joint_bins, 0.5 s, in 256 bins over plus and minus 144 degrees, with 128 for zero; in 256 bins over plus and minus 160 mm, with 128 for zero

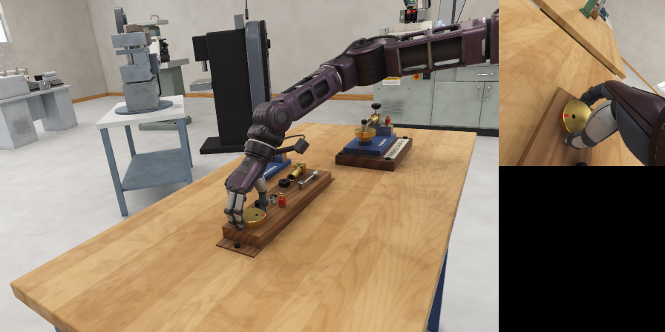R joints 84 25 -104 66 101 -36 -16, 615 -38 44, 0 0 -100, 62 79 0, 52, tips 13 7 105, 20 71 106, 5 71 105, -8 34 54, -18 33 49. Torso joints 678. Camera 504 569 379, 16 -92 -35, -99 -13 -10

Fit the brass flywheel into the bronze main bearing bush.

130 129 128 130 128 127 130 114 129 134 126 128 124 127 128 124 127 128 128 126 128 128 126 128
